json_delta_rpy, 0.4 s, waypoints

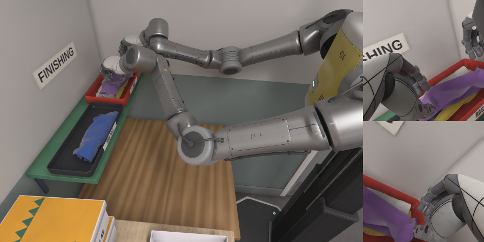R 882 -139 446, 30 -12 -94, 94 -9 32, 26, tips 15 30 134, 25 72 135, 7 72 135, -11 72 131. L 846 16 443, 30 -31 -90, -95 1 -32, 25, tips 15 -30 135, 25 -72 135, 7 -72 136, -11 -72 131. Base. Camera 363 647 885, 22 -71 -66, -94 -33 4

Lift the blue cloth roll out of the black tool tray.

{"right": {"position": {"x": -0.7, "y": 1.9, "z": 19.4}, "rotation": {"roll": -0.9, "pitch": 3.0, "yaw": 0.0}, "grip": 0.28, "thumb": {"thumb_x": 0.1, "thumb_y": -1.2, "thumb_z": 0.0}, "index": {"index_x": 0.0, "index_y": 1.6, "index_z": 0.0}, "middle": {"middle_x": 0.0, "middle_y": 1.1, "middle_z": 0.0}, "ring": {"ring_x": 0.0, "ring_y": 1.9, "ring_z": 0.0}}, "left": {"position": {"x": -0.8, "y": 1.4, "z": 21.3}, "rotation": {"roll": -1.3, "pitch": 3.1, "yaw": -0.4}, "grip": 0.28, "thumb": {"thumb_x": 0.0, "thumb_y": 2.0, "thumb_z": 0.0}, "index": {"index_x": 0.0, "index_y": -2.0, "index_z": 0.0}, "middle": {"middle_x": 0.0, "middle_y": -1.3, "middle_z": 0.0}, "ring": {"ring_x": 0.0, "ring_y": -1.1, "ring_z": 0.0}}}
